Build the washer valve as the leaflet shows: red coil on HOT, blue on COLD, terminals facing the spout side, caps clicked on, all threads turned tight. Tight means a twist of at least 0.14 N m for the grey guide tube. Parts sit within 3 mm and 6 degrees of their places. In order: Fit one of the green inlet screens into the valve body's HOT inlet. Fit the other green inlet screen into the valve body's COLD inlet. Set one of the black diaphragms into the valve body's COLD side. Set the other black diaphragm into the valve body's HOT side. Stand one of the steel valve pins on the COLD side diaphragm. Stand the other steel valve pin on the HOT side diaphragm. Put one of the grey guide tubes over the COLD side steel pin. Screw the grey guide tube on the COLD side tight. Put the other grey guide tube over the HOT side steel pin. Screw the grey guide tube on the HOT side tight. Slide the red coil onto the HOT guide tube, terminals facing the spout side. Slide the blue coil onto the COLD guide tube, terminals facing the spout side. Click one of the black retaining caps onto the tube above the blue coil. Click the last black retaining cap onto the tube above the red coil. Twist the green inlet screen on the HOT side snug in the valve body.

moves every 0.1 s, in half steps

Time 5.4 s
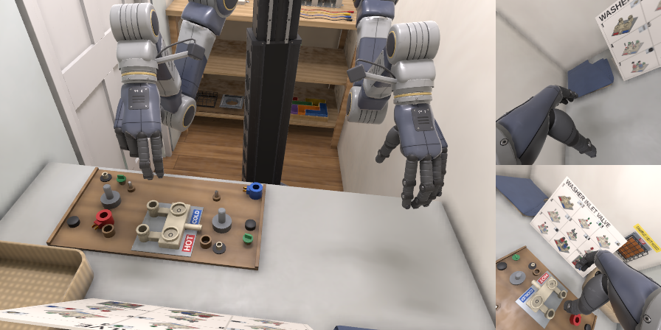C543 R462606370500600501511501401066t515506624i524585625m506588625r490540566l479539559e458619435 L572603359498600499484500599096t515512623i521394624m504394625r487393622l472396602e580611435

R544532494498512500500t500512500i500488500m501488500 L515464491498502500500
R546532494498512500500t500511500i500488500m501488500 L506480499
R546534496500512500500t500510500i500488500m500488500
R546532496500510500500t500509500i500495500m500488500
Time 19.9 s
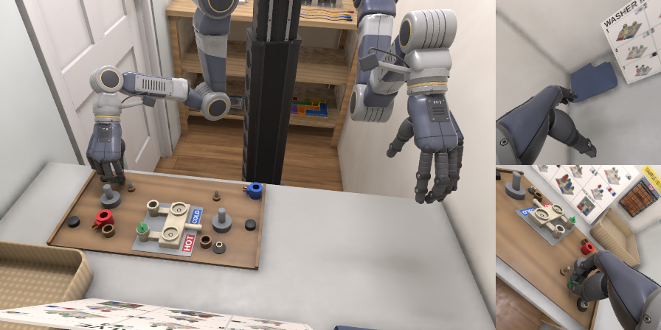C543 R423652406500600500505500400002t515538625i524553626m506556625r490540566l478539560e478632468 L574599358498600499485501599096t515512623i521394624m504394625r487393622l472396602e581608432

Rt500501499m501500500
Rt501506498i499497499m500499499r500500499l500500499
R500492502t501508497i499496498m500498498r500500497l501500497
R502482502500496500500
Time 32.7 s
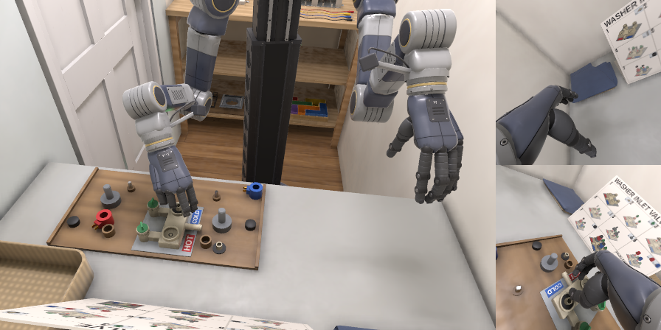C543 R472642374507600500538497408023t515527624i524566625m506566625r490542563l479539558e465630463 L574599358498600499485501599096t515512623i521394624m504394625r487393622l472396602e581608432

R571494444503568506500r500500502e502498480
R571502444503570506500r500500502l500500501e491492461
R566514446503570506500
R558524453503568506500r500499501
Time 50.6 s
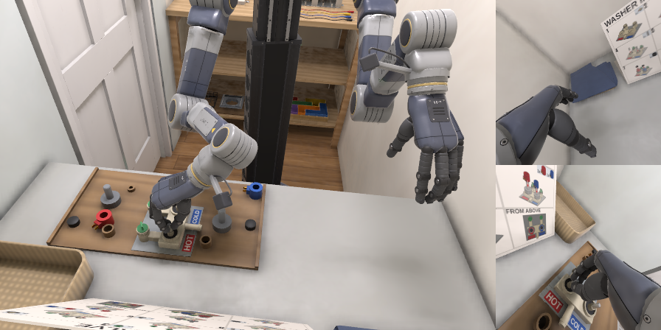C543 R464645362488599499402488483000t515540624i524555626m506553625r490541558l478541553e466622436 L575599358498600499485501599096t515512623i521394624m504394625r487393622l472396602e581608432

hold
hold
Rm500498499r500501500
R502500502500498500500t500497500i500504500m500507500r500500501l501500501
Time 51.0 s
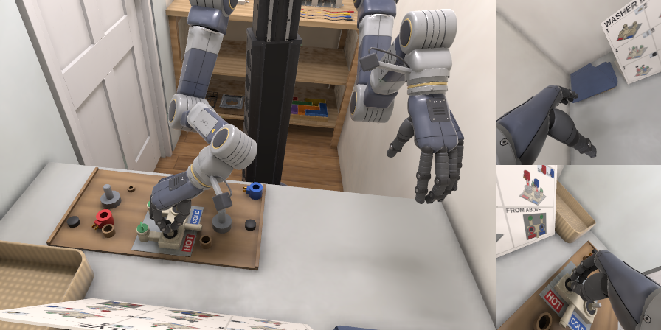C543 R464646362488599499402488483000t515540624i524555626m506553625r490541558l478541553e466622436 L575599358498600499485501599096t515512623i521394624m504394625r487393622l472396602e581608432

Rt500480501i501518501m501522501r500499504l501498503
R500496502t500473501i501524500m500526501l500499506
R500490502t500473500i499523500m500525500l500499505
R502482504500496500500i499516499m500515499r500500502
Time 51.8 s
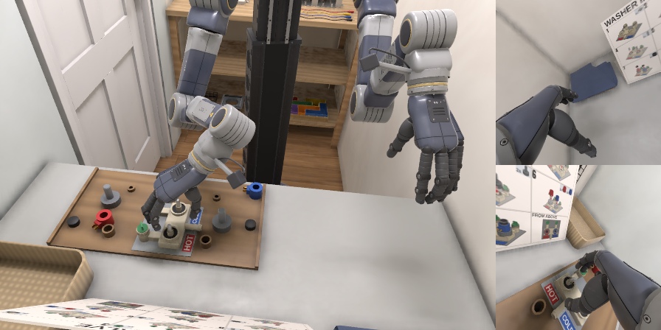C543 R468641364490599496413490452063t515508624i524587625m507586625r490540565l478539559e464626443 L575599358498600499485501599096t515512623i521394624m504394625r487393622l472396602e581608432

R546492524502410496500e503526580
R548494522504408496500
R548496522504408496500
R546498522504408498500
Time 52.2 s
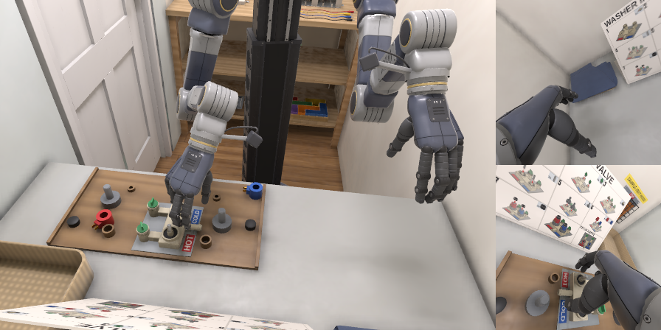C543 R478640369497600495463494407064t515508624i524587625m507586625r490540566l479539559e467630459 L574599358498600499485501599096t515512623i521394624m504394625r487393622l472396602e581608432

R546500522504408500500
R544500520504408500500
R538502517504408500500e465490487
R529504516506412501500
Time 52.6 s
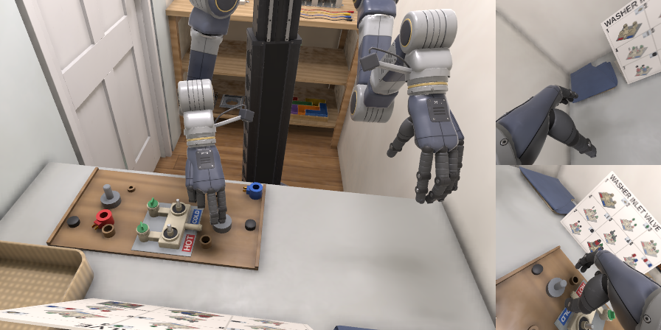C543 R488640372500600497531497405064t515508624i524587625m507586625r490540566l479539559e465630462 L575599358498600499485501599096t515512623i521394624m504394625r487393622l472396602e581608432

R519504512504432502500
R513504507502456500500
R506504505502476500500
hold
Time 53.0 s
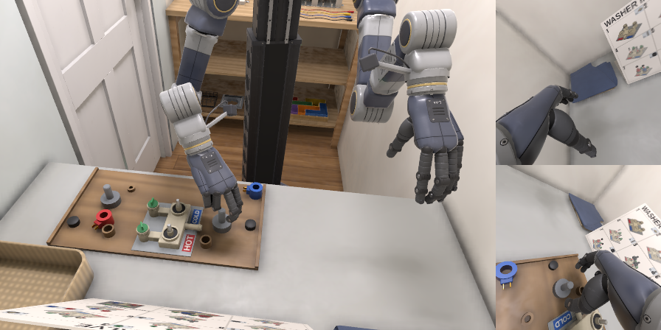C543 R491641374500600499562499422064t515508624i524587625m507586625r490540566l479539559e459628458 L574599358498600499485501599096t515512623i521394624m504394625r487393622l472396602e581608432

hold
hold
hold
R502524504t500505500i500495500m500495500
R500550504502498500500
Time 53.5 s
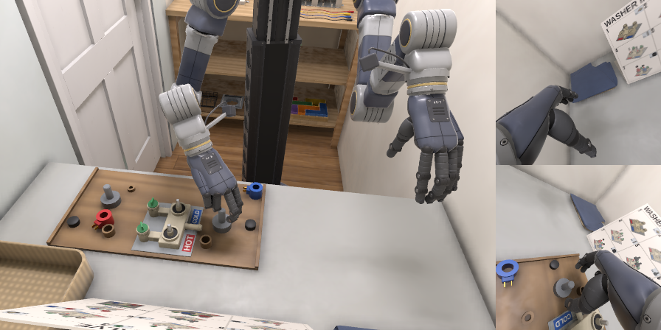C543 R491642374500600499564500423063t515508624i524586625m507586625r490540566l479539559e460629459 L574599358498600499485501599096t515512623i521394624m504394625r487393622l472396602e581608432

R500560504t500505500i500495500m500495500
R500554504t500504500i500495500m500495500
R502540504t500504500i500495500m500495500
R502524502t500504500i500495500m500495500
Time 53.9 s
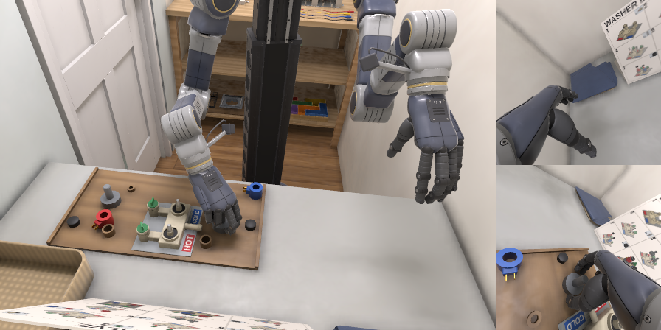C543 R491655375500600501564501424049t516514624i524578626m507578625r490540566l479539559e466631464 L575599358498600499485501599096t515512623i521394624m504394625r487393622l472396602e581608432

R500512502t499504500i500495500m500495500
R500504502t499504500i500495500m500495500
Rt500504500i500495500m500495500
Rt500499500i500494500m500501500
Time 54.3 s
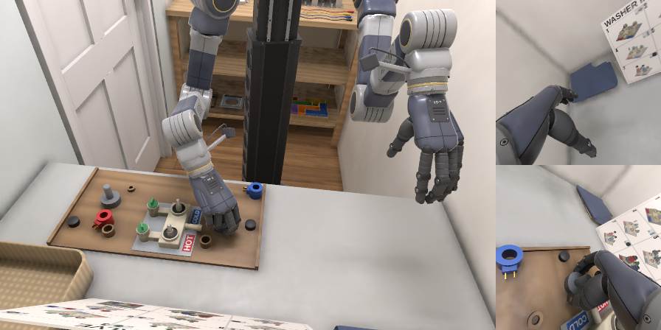C543 R491657375500600501564501424041t515517625i524573626m507574625r490540566l479539559e466631465 L575599358498600499485501599096t515512623i521394624m504394625r487393622l472396602e581608432

Rt500504499i500498499m500499499
Rt501510498i500497499m500496499r500500497l500501498
R500492502t501513498i499497499m500495499l501500497
R500482502500498500500t501512498i499495499m500494499r500500497l501501497
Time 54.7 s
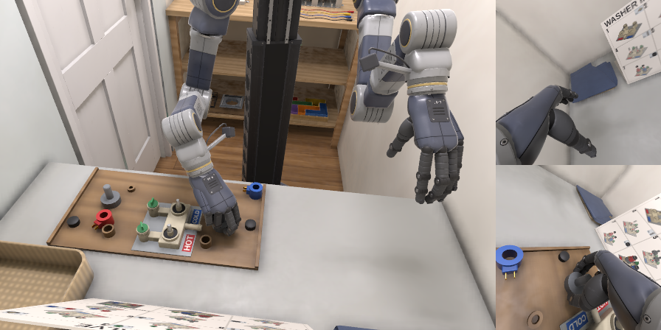C543 R491656375500600501565501424039t515519624i524573625m507574625r490540563l479539557e466631464 L574599358498600499485501599096t515512623i521394624m504394625r487393622l472396602e581608432

R500472502500480500500t501512498i499494499r500500497l501501498
R498466504500458500500t501513498i499493499m499493498r500500497l501501498e440478459
R494458503500436500500r500500497l500500498
R488454503500422500500r500500497l500500498
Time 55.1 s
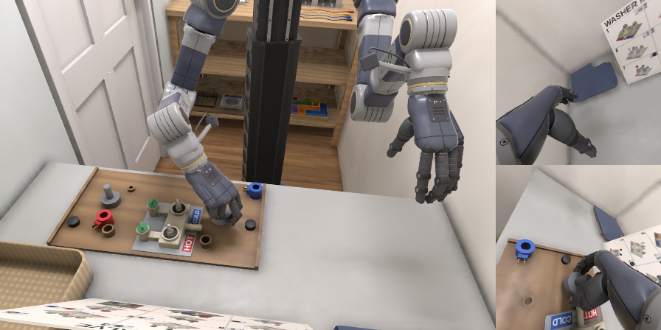C543 R490648375499600501588501452038t515519624i523572625m506573625r490540560l479540554e455626456 L574599358498600498485501599096t515512623i521394624m504394625r487393622l472396602e581608432

R482452506500418498500
R475456508500416498500r500501497l500501498
R465464511500416500500
R459472512500416500500e450432436
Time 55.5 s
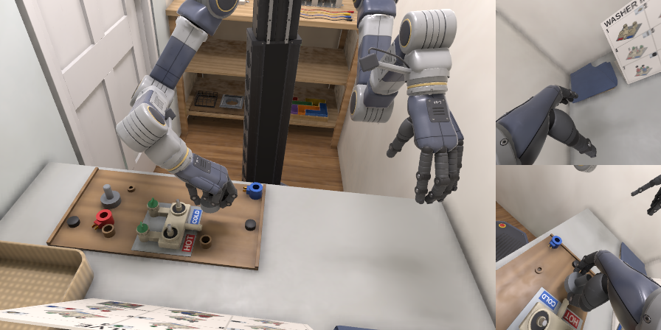C543 R484640376499600500600501505038t515519624i523572625m506573625r490541557l478541552e443615441 L574599358498600498485501599096t515512623i521394624m504394625r487393622l472396602e581608432

R455484512500416498500e441416441
R451492512500416500500t500513498r500501499l500501499e441402445
R449498512500416500500e453398448
R453500514500416500500e467398449
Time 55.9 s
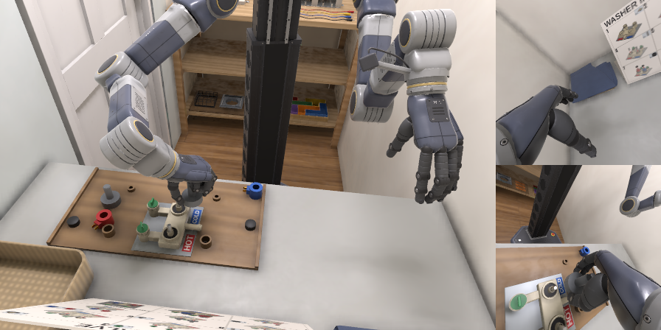C543 R472638379500600500572500569038t515519624i523572625m506573625r490542556l478542551e431595429 L574598358498600498485501599096t515512623i521394624m504394625r487393622l472396602e581608432

R459502512500416500500r499502499e483400447
R465502509500420500500e496408452
R477504508500440500500e505430461
R487504507500462500500e506456475
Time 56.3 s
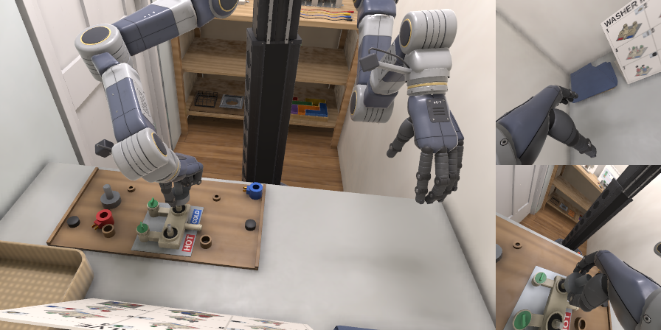C543 R465639380500600500529500596038t515519624i523572625m506573625r489543556l478542551e428576420 L575599358498600499485501599096t515512623i521394624m504394625r487393622l472396602e581608432

R494502504500480500500e507472483
R498500502500492500500
R500498502500498500500e503488494
Re503484492
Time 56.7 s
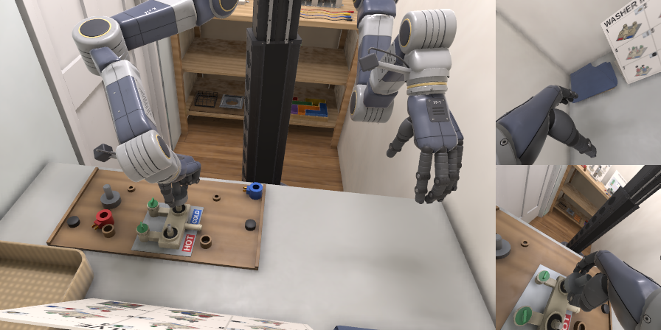C543 R465640380500600500523500597038t515519624i523572625m506573625r489543556l478542551e429571418 L574599358498600499485501599096t515512623i521394624m504394625r487393622l472396602e581608432

R502498502
hold
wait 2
R500500504
R498504504
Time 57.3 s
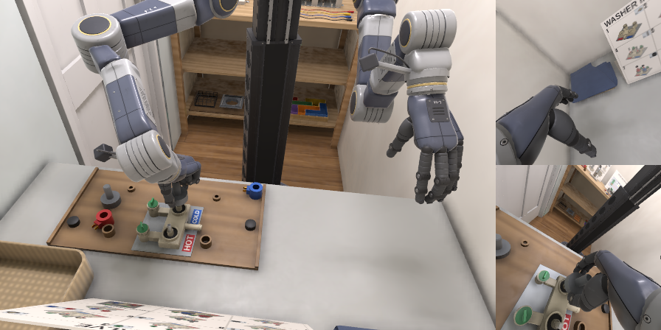C543 R465640380500600500523500597038t515519624i523572625m506573625r489543556l478542551e429570418 L574599358498600499485501599096t515512623i521394624m504394625r487393622l472396602e581608432

R500506504
R500506504
R502512502
R502520502
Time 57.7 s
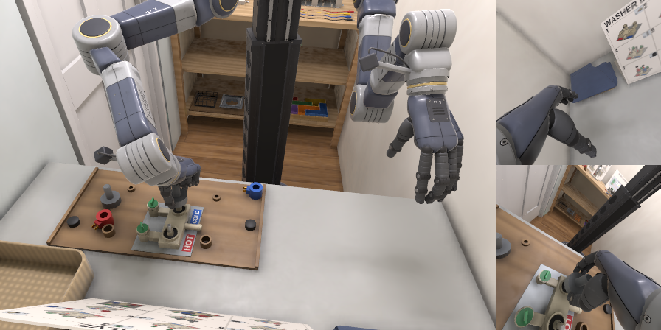C543 R464642381500600500523500597038t515519624i523572625m506573625r489543556l478542551e429571418 L574599358498600499485501599096t515512623i521394624m504394625r487393622l472396602e581608432

R502524502
R500524502
R502522504
R502520504
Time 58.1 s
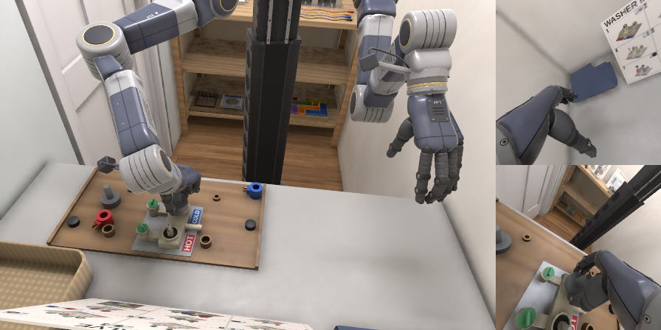C543 R464647380500600500523500597038t515519624i523572625m506573625r489543556l478542551e430575418 L574599358498600499485501599096t515512623i521394624m504394625r487393622l472396602e581608432

R502514502
R502506502498504500500
R502502502498524500500
R502502502500550500500e484510519
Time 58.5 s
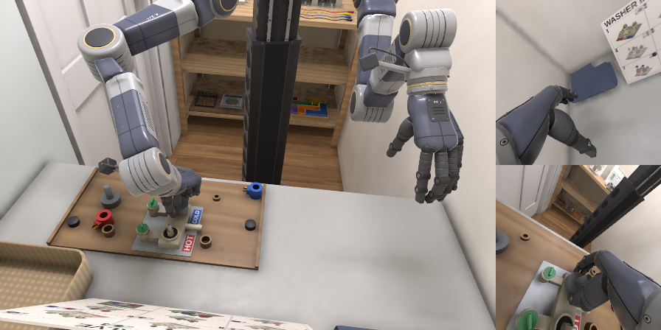C543 R464649381499600500530501596038t515519624i523572625m506573625r489543556l478542551e429576419 L574598358498600498485501599096t515512623i521394624m504394625r487393622l472396602e581608432

R502502502500578500500
R502502502500600500500e455524566
R502502502500608498500
R502500502500610500500e456526590
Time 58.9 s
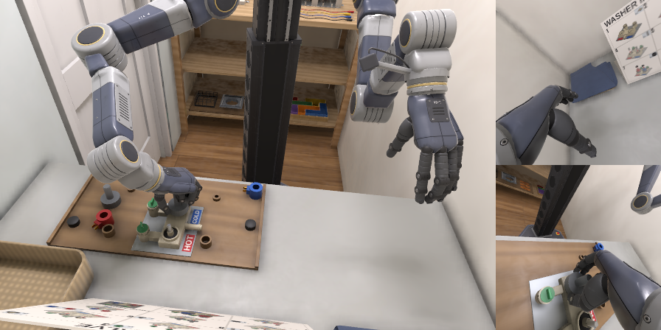C543 R464649381499600500583500556038t514519624i523572625m506573625r489543556l478542551e421581432 L574599358498600499485501599096t515512623i521394624m504394625r487393622l472396602e581608432

R502500502500610500500
R502500502500610500500e467518603
R502500500498610500500
R502500500498608500500e480502590
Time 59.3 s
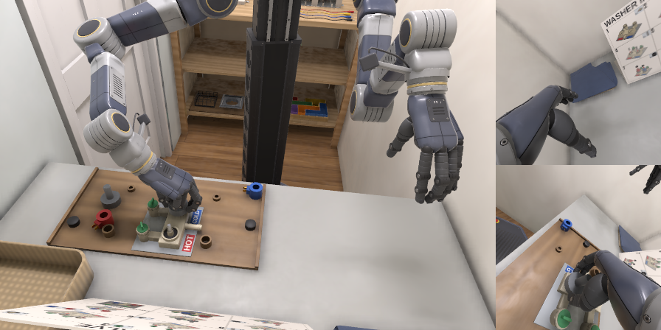C543 R465650381499600501598501478038t514519624i523572625m506573625r489543556l478542551e413584453 L574598358498600499485501599096t515512623i521394624m504394625r487393622l472396602e581608432

R502500502498596498500
R502500502500584498500
R502500502500576500500e497500536
R502500502500572500500
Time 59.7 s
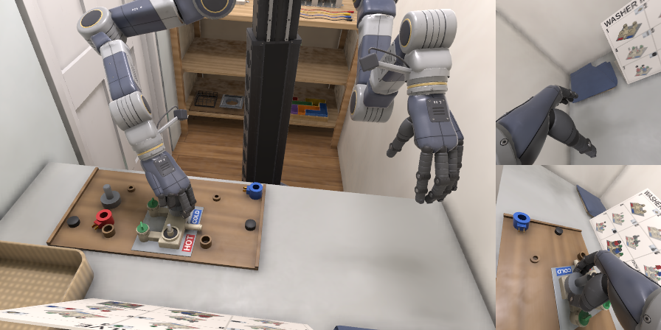C543 R465650381499600501564501423038t514519624i523572625m506573625r489543556l478542551e411583466 L574599358498600499485501599096t515512623i521394624m504394625r487393622l472396602e581608432

R502500502500574500500e521550530
R502502502500580500500
R502502502500586500500
R502500502500596500500
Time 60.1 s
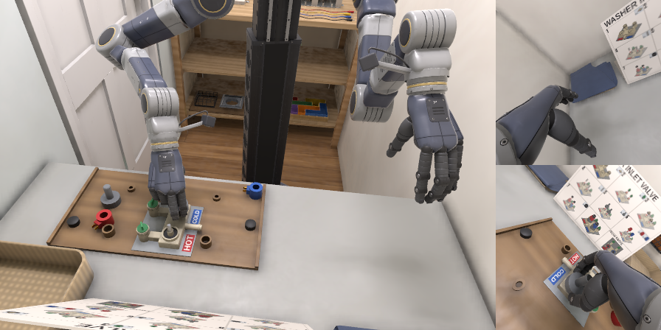C543 R465650380501600500511500401038t513519624i523572625m506573625r489543556l478542551e419598472 L574598358498600499485501599096t515512623i521394624m504394625r487393622l472396602e581608432

R500500500502604502500
R500500500502608502500e594592450
R500500500500608502500t504513498m501493499
R500502502500590502500
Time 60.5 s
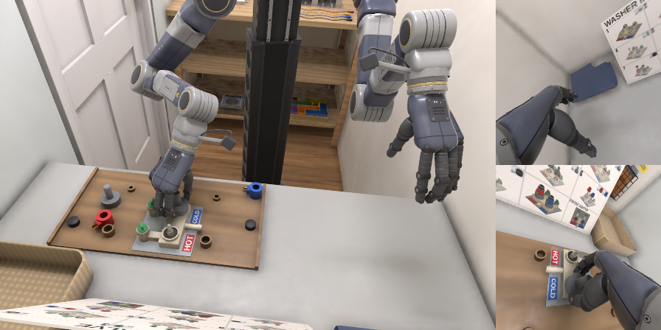C543 R465650380501600500445500416038t513518624i523571625m506573625r489543556l478542551e438618464 L574598358498600498485501599096t515512623i521394624m504394625r487393622l472396602e581608432

R501502506502566500500
R503502506502538500500
hold
hold
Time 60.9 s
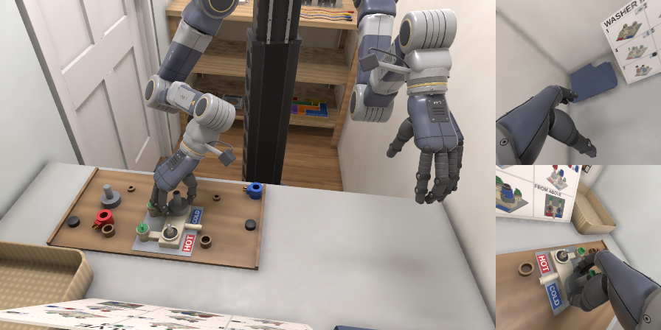C543 R465650380501600499416500446038t514519624i523572625m507573625r489543556l478542551e446622458 L574599358498600499485501599096t515512623i521394624m504394625r487393622l472396602e581608432

R500498502500500500500
hold
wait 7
R502500502t502507499i500497499m500497499
R502502504502500500500t499500500i500499500m500499500
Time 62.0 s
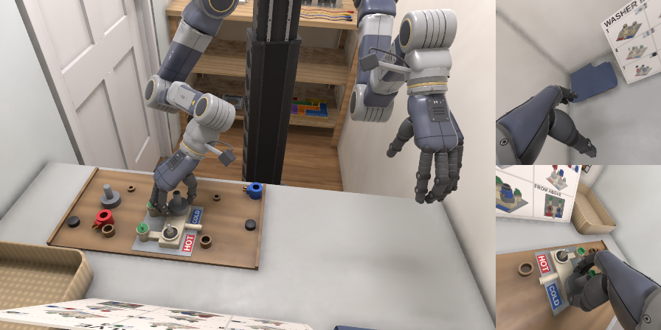C543 R465649380500600499416500446039t514518624i524572625m507573625r489543556l478542551e446622458 L574598358498600499485501599096t515512623i521394624m504394625r487393622l472396602e581608432

R502500504502498500500t500498500i500502500m500502500
R502500504502494500500t500497500i500503500m500503500
R500500504500474500500t500496500i500504500m500504500
R500498502500450500500t500494500i500508500m500507500r500499502l500499501e465486539
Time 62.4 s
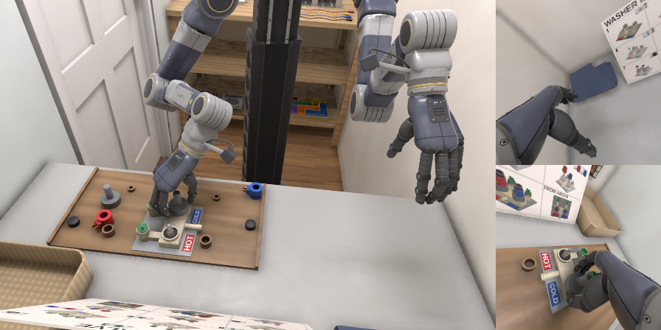C543 R465650380501600500425501434047t514514624i524576625m507577625r489543556l478542551e445622460 L575599358498600499485501599096t515512623i521394624m504394625r487393622l472396602e581608432

R498494502498424500500t501496500r501496504l501498505e438466551
R500496502498406500500r500499505l500499503
R500498504500396500500r500499503l501498505e410422552
R502498504500394500500r500501504l500500503
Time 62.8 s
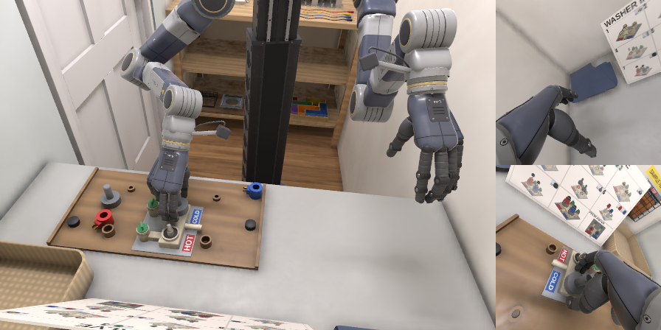C543 R465650380499600501486501401055t515511624i524582625m507582625r490541561l478540556e429611471 L574598358498600498485501599096t515512623i521394624m504394625r487393622l472396602e581608432

R502498502498402498500
R502498502498410498500r500501503l500500502
R500496502500416498500r500500502
R500494500500422498500
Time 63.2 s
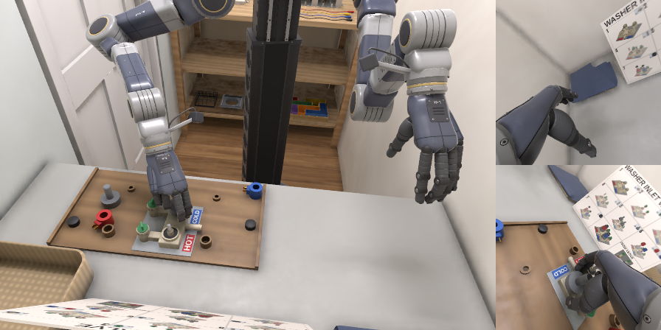C543 R465650381499600502543502410056t515511624i524582625m507582625r490542564l478540558e413588470 L574599358498600499485501599096t515512623i521394624m504394625r487393622l472396602e581608432

R500496498498426498500t500501500r500499501l501500501e485460461
R502496498498424498500r500499501
R502496500498418498500l501499501
R502498502498408500500r500500501
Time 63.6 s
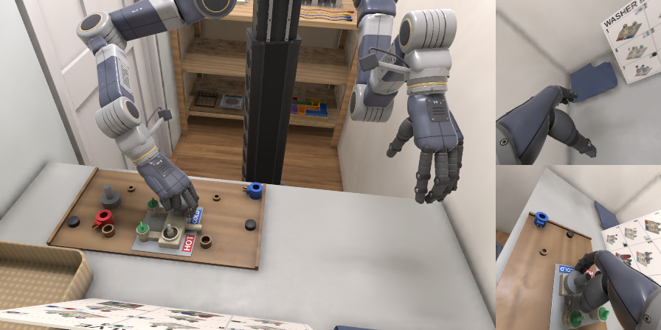C543 R464650380499600501590501456055t515512624i524582625m507582625r490540565l479539560e412584461 L574599358498600498485501599096t515512623i521394624m504394625r487393622l472396602e581608432

R504500502500398500500e519500412
R504498502500394500500
R502498502500394500500e531482393
R502498502500394500500
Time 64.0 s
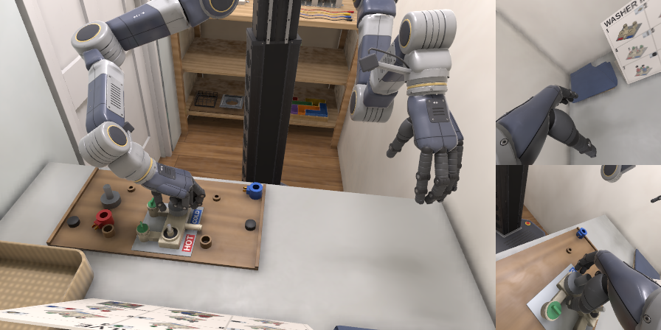C543 R465650380500600500594500533055t515512624i524582625m507582625r490541566l479539560e417583441 L574599358498600499485501599096t515512623i521394624m504394625r487393622l472396602e581608432

R500498502498392500500e546476400
R500500502498392500500
R500500502498398502500e551474419
R502500504500418502500
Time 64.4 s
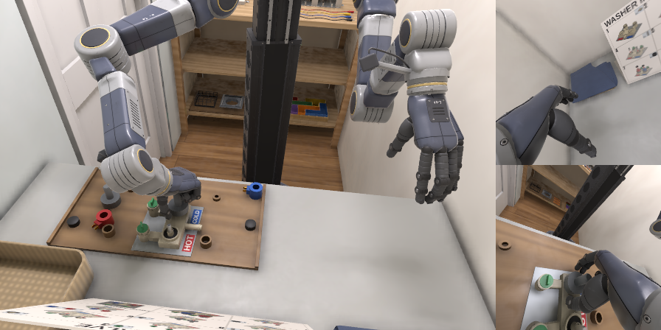C543 R465650380501600500552500586055t515512624i524582625m507582625r490541566l479539560e426578423 L574599358498600498485501599096t515512623i521394624m504394625r487393622l472396602e581608432

R500498502500440502500
R500498502500464502500
R500498504500484502500
hold
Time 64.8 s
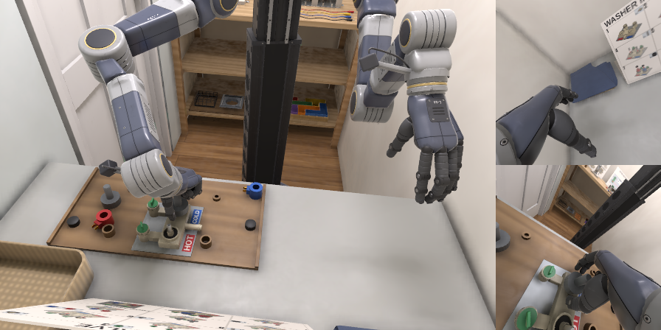C543 R464649380500600500523500597055t515512624i524582625m507582625r490541566l479539560e430576418 L574599358498600498485501599096t515512623i521394624m504394625r487393622l472396602e581608432

R502500502498498500500
hold
hold
R500498502500502500500t500504500i500496500m499496500
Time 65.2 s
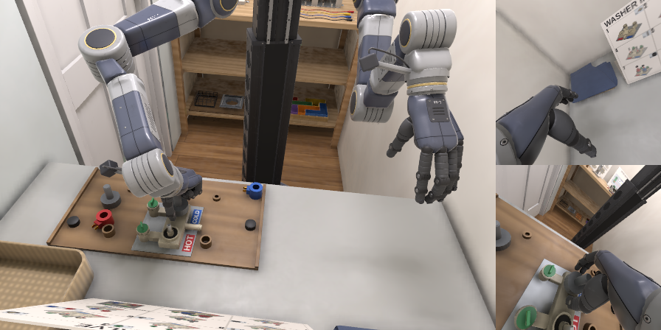C543 R465650380500600499522501597055t515512624i524582625m507582625r490541566l479539560e430576418 L574599358498600499485501599096t515512623i521394624m504394625r487393622l472396602e581608432

Rt500505500i500495500m499495500
R502498504500502500500t500505500i500495500m500495500
Rt500504500i500495500m500495500
R502498502t500504500i500495500m500495500
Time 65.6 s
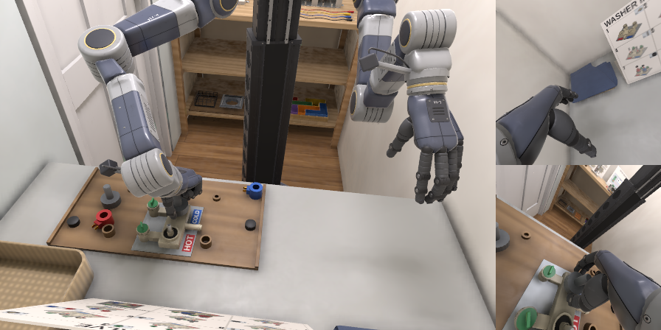C543 R465650380500600500524500597043t515517624i524575625m506575625r490541566l479539560e430576418 L574599358498600499485501599096t515512623i521394624m504394625r487393622l472396602e581608432

R502498502500504500500t500499500i500495500m500495500
R502498502500518500500i500498500m500498500e498498500
R502498502500536500500t500505499i500498499m500498499r500500499l500500499
R500498502500566500500t501512498i499495499m500496498r500500497l500500498
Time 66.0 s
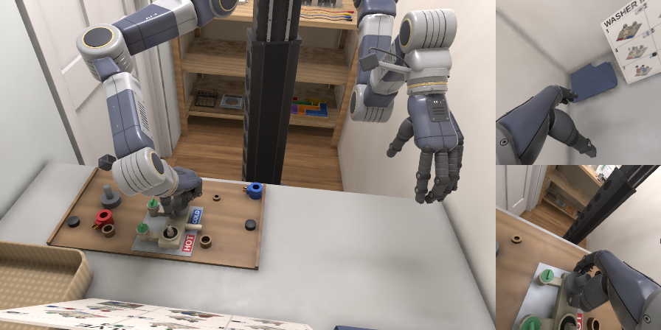C543 R465649380500600500537500593042t515516624i524573625m506573625r490541566l479539560e429576419 L574598358498600498485501599096t515512623i521394624m504394625r487393622l472396602e581608432

R500498502500594500500t501516498i499493499m500493498l501500497e459524560
R500498502500606500500t501514498r500500497
R502498502500608500500t501514498i499492499m500493498r500500497l501500497e453524588
R502498502500608500500m500492498r500500497
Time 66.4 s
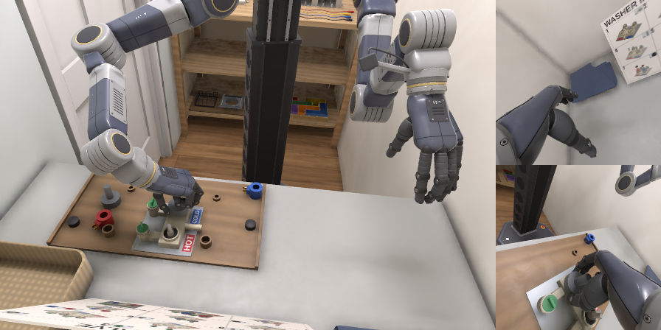C543 R465650380499600500594501533039t515519624i524573625m506573625r490540561l479539556e419581435 L574599358498600499485501599096t515512623i521394624m504394625r487393622l472396602e581608432

R502498502500608500500r500500497l500500498e464520599
R502498502500608500500t502514498r500500497l500500498
R500496502500606500500t502509499i499495499m499495499l500500498e478504594
R500496502498596500500t502511499i499494499m499494499r500501498l500501498
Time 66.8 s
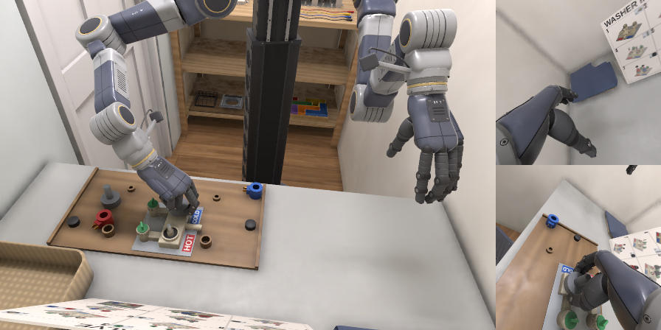C543 R465650380499600501590501456039t515518624i524573626m506573625r490540558l479539553e413584457 L574598358498600499485501599096t515512623i521394624m504394625r487393622l472396602e581608432

R500498502498584500500t502513498
R502498502500578500500t501514498i499492499m500493498r499501498l500501499
R502498502500574500500t501514497r499501499l500501499e503510532
R502498502500574498500
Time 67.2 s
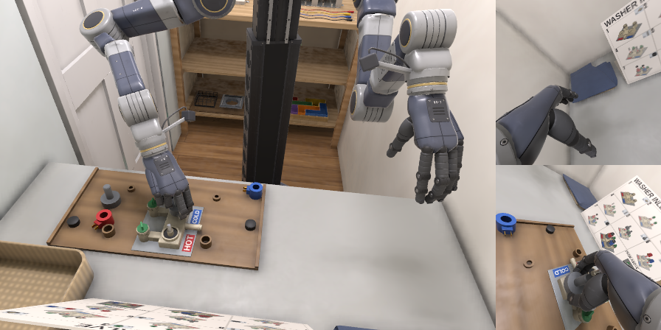C543 R465650380500600501551501414039t515518624i524572626m506573625r490541557l478541552e411584467 L574599358498600499485501599096t515512623i521394624m504394625r487393622l472396602e581608432

R502498504500578498500i499493498r500502499l500501499
R502498502502582500500
R502498502502592502500
R500498502500602502500
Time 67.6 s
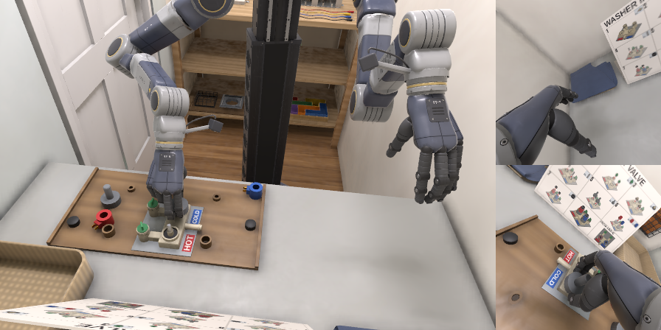C543 R465650380501600500489501401039t514518624i524572625m506573625r490543556l478541551e421602472 L574599358498600499485501599096t515512623i521394624m504394625r487393622l472396602e581608432

R500498502500608502500
R500498500502610502500t504515498e595584434
R500498502502598502500e591564432
R501500506502576502500
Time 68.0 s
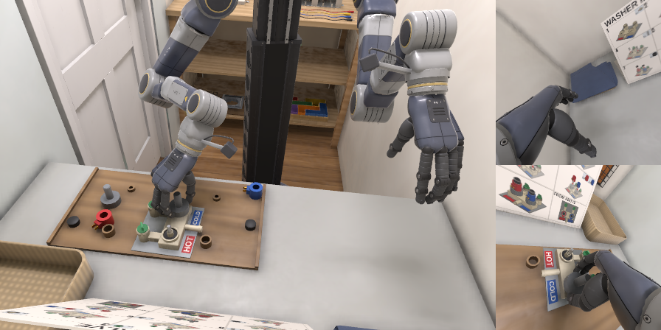C543 R465650380501600499424500435039t516518625i524572625m506572625r490543556l478541551e441620462 L575599358498600499485501599096t515512623i521394624m504394625r487393622l472396602e581608432

R499500508502546502500
R501500508502520502500
R501500506t500510498i499495499m500496499l500501500
R500498504502500500500t499510498
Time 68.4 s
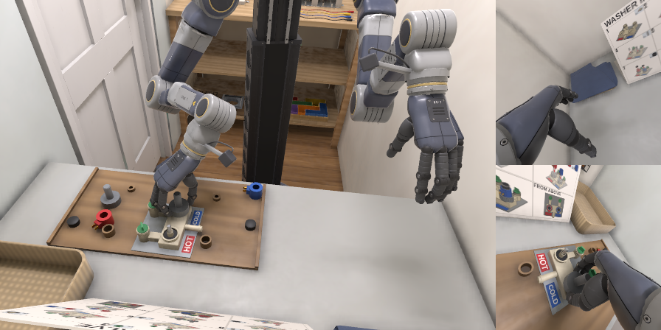C543 R465650380500600499416500446039t517518625i524573625m506572625r490543556l478542551e447623458 L574599358498600498485501599096t515512623i521394624m504394625r487393622l472396602e581608432

Rt499511498i499494499m500495498
Rt499513498
Rt500506499i500497499m500497499
Rt500499500i500501500m500500501
R500498504500498500500t500498500i500502500m500502500
Rt500497500i500503500m500503500
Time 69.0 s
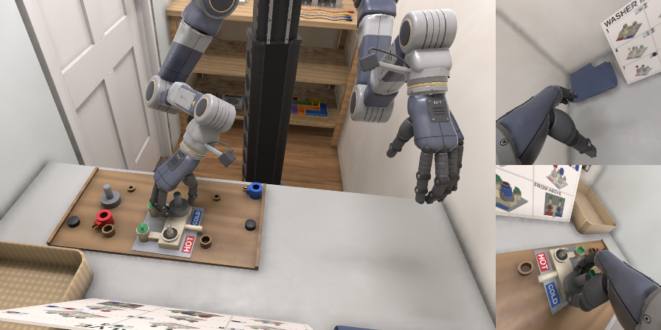C543 R465650380500600500416500446042t517516625i524574625m506574626r490543556l478542551e447623458 L574599358498600499485501599096t515512623i521394624m504394625r487393622l472396602e581608432

R500498502500484500500t500496500i500504500m500504500
R500498502500460500500t499494500i500506500m500508500r500498502l500499501
R500498500498434500500t499497500m500506500r500497504l501497503e452476550
R500498500498410500500r500498507l501497504
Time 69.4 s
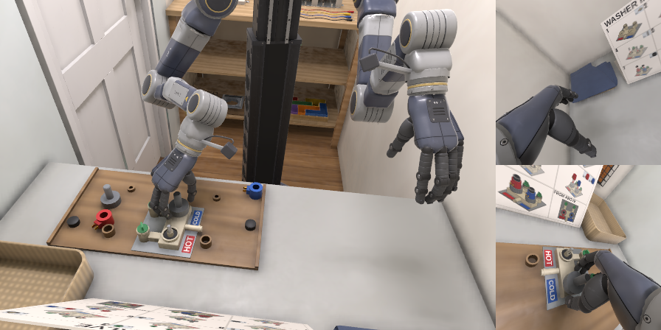C543 R465650380500600500435500424054t516511625i524580625m506581626r490541558l478541552e441620465 L575599358498600499485501599096t515512623i521394624m504394625r487393622l472396602e581608432

R500498504500398500500t499500500l501499505e410432556
R502498504500394500500r500500504
R504498504500398498500r500500502l500500502
R502498502500406498500i500501500r500500502l500500502
